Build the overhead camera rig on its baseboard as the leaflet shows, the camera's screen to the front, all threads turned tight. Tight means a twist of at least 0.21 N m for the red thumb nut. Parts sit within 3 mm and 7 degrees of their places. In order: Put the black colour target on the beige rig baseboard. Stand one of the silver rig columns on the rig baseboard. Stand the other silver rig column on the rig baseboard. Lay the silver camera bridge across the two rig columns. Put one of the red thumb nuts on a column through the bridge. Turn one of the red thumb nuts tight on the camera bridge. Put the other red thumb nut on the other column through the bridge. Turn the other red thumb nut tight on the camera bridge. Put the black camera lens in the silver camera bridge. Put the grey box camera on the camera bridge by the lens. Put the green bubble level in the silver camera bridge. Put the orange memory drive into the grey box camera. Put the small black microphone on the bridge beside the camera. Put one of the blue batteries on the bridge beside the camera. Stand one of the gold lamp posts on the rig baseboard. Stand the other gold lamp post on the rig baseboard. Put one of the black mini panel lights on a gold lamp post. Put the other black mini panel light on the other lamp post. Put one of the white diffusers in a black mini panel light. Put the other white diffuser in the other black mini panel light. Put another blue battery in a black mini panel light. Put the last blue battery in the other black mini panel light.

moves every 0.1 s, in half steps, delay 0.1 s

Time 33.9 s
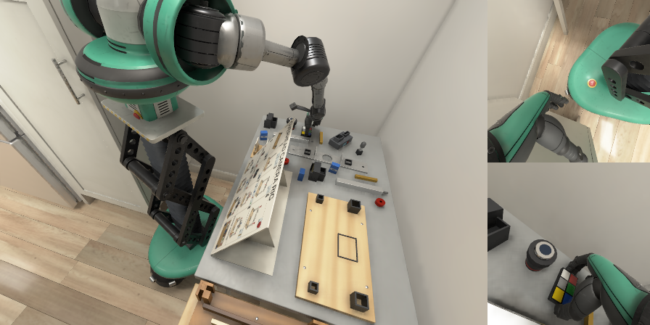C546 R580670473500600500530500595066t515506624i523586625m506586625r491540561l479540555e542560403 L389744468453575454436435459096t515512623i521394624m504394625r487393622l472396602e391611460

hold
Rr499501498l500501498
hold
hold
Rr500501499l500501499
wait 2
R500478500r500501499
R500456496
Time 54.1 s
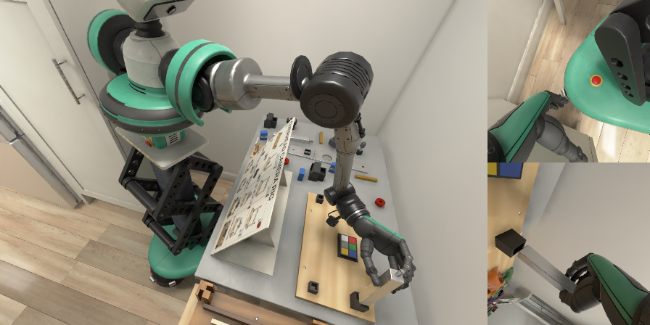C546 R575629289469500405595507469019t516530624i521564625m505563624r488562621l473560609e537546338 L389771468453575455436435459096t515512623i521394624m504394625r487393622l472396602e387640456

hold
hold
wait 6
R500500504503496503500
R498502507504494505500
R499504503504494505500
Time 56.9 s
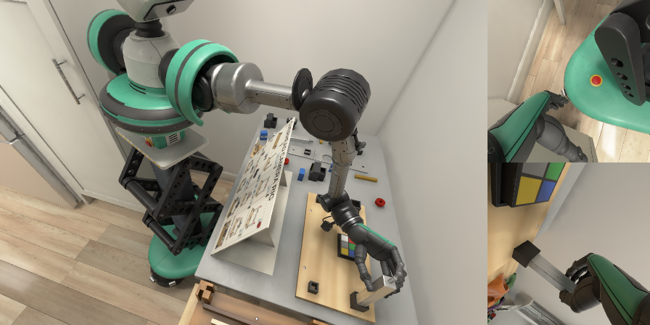C546 R575638288472501404596510473019t516530624i521564625m505563624r488562621l473560609e538552337 L389771468453575455436435459096t515512623i521394624m504394625r487393622l472396602e387640456

hold
hold
R501504502
R501508502
R500508500
Rt498518495i499489497m500496499r500498499l501499500
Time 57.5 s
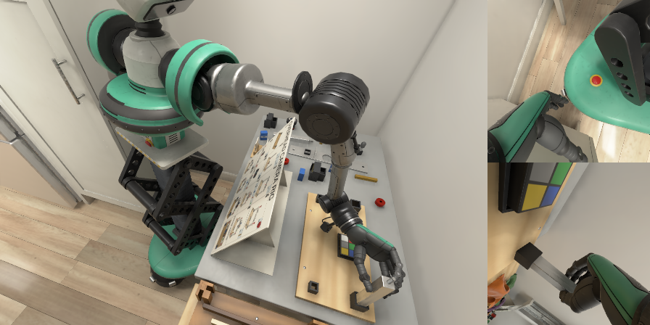C546 R575639289472501404596510473019t516530624i521564625m505563624r488562621l473560609e538554336 L389771468453575455436435459096t515512623i521394624m504394625r487393622l472396602e387640456

R500500500t500506498i500496499m500499499r500499500
R501498502t500499500i500501500m500501500r500501500l500501500
Rt500499500m500501500l500502500
R500498500t500499500i500502500m500502500r500502500l500503500
Rt500498500i500502500m500503500r500503500l500503500
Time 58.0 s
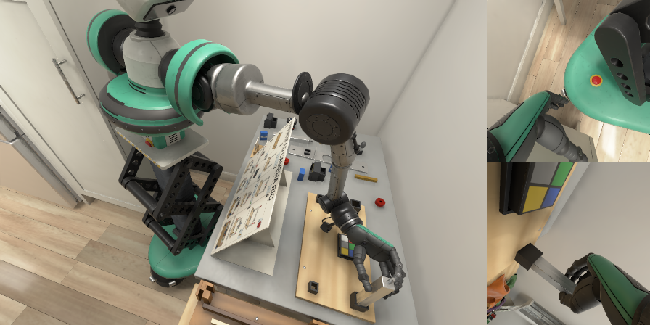C546 R575639289473502404596510473023t516528624i521566626m505565625r487563621l473562609e538554336 L389771468453575455436435459096t515512623i521394624m504394625r487393622l472396602e387640456

Rt500494500i500506500m500506500r500508500l500507500
Rr500508500l499510500
R499498503i500503500l499509500
R504492516
R509488533m500501501
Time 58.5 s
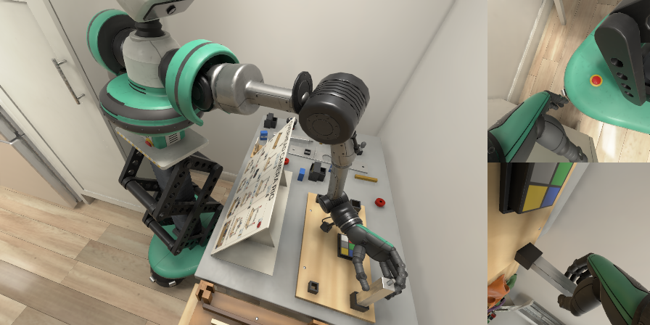C546 R575639289473501404596510473034t516522624i521571626m504571625r487572622l472572609e538554336 L389771468453575455436435459096t515512623i521394624m504394625r487393622l472396602e387640456

R512484541
R511484539t499498500i500502500m500503501r500502500l500503500
R508490525t499494500i500506500m500506500r500506500l500506500
Rl500506500
Rt500496500
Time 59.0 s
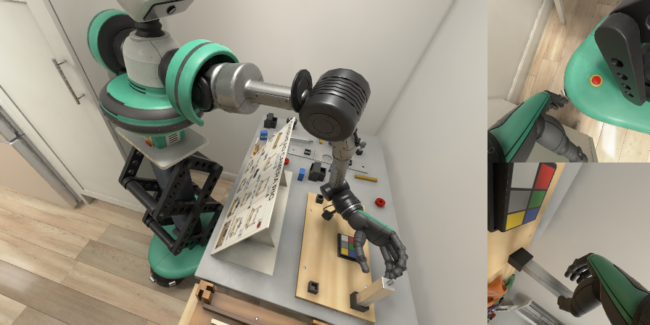C546 R578636297473502404596510473041t515519624i521575626m504575626r487575622l472577609e538552337 L389771468453575455436435459096t515512623i521394624m504394625r487393622l472396602e387640456

hold
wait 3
R500494500 L500496500e503496503
R500484500e499484498 L503484501e504484505
R500468500e495470493 L503468503e504468505
R500456500502500499500e492460490 L501454502e497456497
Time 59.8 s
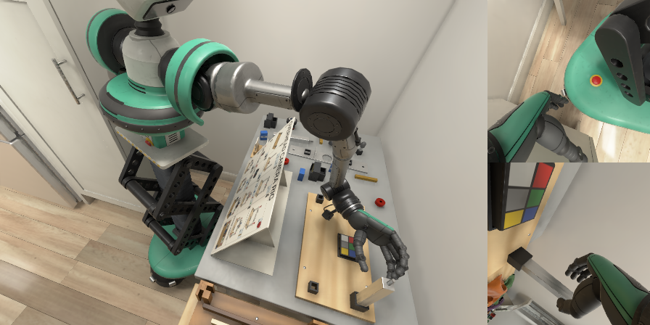C546 R578634297473501404596510473046t515516624i521577626m504577625r487578622l472580609e538549336 L390769468453575455436435459096t515512623i521394624m504394625r487393622l472396602e387637457

R498446501e489450489 L500444500e483452483
R498446501e492452490 L499444498e481454484
R499452498e494458490 L499452498e494454496
R500458500e494464491 L499460498e509456507
R500458500e494464491 L501458497e506456504
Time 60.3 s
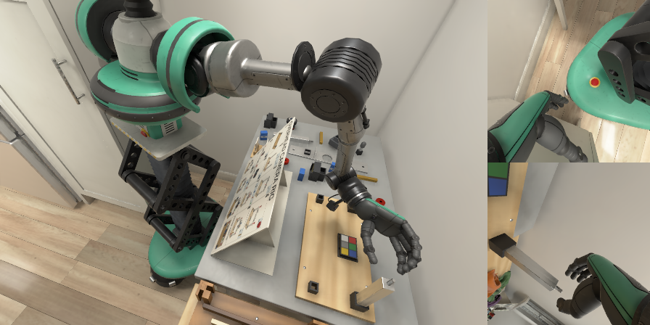C546 R577621297473502404596510473046t515516624i521577626m504577625r487578622l472580609e535538334 L390756468453576455436435459096t515512623i521394624m504394625r487393622l472396602e385625455

R500458500e497464493 L501456497e505456502
R500458500e497464493 L499456498e507454506
R500458500e498464494 L499458498e513454510
R500466500498500501500e498470494 L497466499e532454526
R500478500e500482496 L499478498e545462538
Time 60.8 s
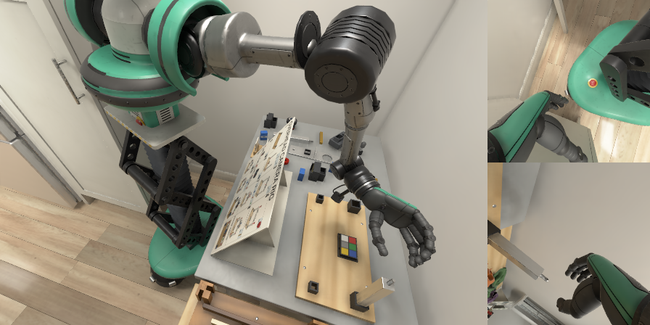C546 R578611297473502404596510473046t515516624i521577626m504577625r487578622l472580609e535530332 L390746468452575455436435459096t515512623i521394624m504394625r487393622l472396602e386616455

Re499494496 Le530480527
hold
hold
hold
hold
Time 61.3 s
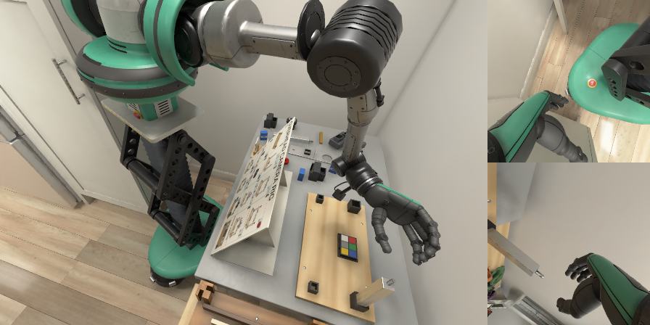C546 R578608297473501404596510473046t515516624i521577626m504577625r487578622l472580609e535528331 L389744468453575455436435459096t515512623i521394624m504394625r487393622l472396602e392611460

R501500502502498499500
R513510510507494497500
R532530526520486490500
R554552549536476481500
R574570578552464475500e497520493
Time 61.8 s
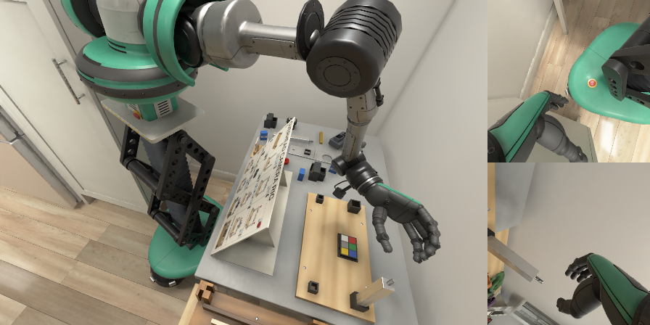C546 R581611299477508403597509478046t515516624i521577626m504577625r487578622l472580609e535528331 L389744468453575455436435459096t515512623i521394624m504394625r487393622l472396602e391611460

R591580615566454472500e496526491
R600580654579448471500e497532493
R597570694587444474500e501534497
R581554726591440481500e503534503
R558532744591438490500e505532507
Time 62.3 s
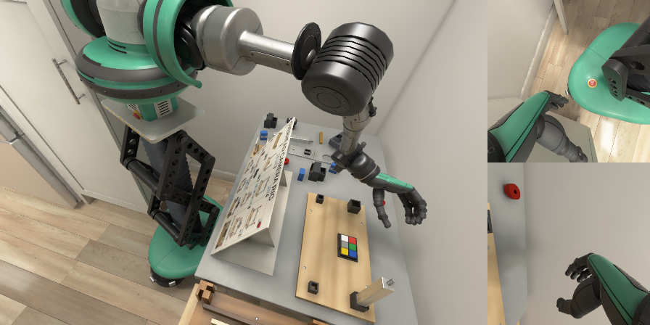C546 R605633332520562424598487515046t515516624i521577626m504577625r487578622l472580609e534536330 L389744468453575455436435459096t515512623i521394624m504394625r487393622l472396602e391611460

R533510745585440498500
R508492731575442505500
R486482703564446509500
R474478667550454512500
R472478625535464512500
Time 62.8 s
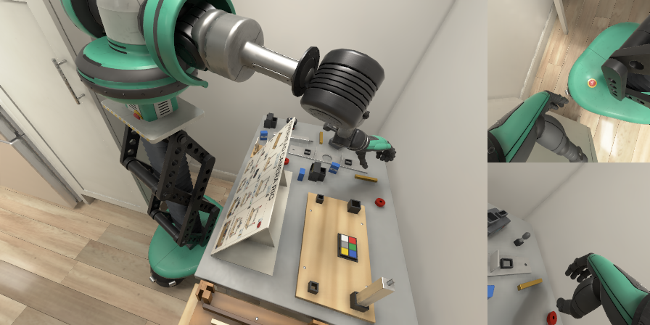C546 R612636398540592502581464546046t515516624i521577626m504577625r487578622l472580609e537545333 L389744468452575455436435459096t515512623i521394624m504394625r487393622l472396602e390611459

R478482584523474508500
R487490542512486504500
R495496515505494502500
hold
hold
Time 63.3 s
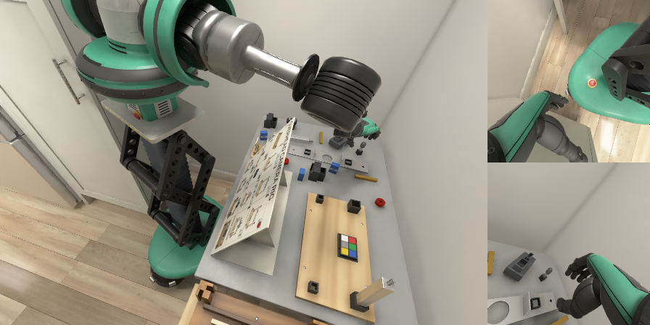C546 R608633413533592520576461553046t515516624i521577626m504577625r487578622l472580609e537546334 L389744468453575455436435459096t515512623i521394624m504394625r487393622l472396602e390611459

hold
R498498505503498501500
R490494523505492502500
R481486550511484506500
R468478577517476510500
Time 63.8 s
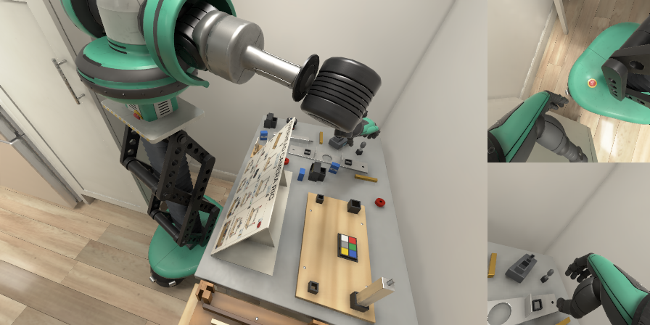C546 R607633415531592523575461554046t515516624i521577626m504577625r487578622l472580609e537547335 L389744468453575455436435459096t515512623i521394624m504394625r487393622l472396602e390611459

R455472598520466513500e509512516
R440466610520458518500e513510523 Le504500505
R428458612515452522500e516508528
R416458609509450522500e517508532 Le497502497
R412456598501448523500e518504536
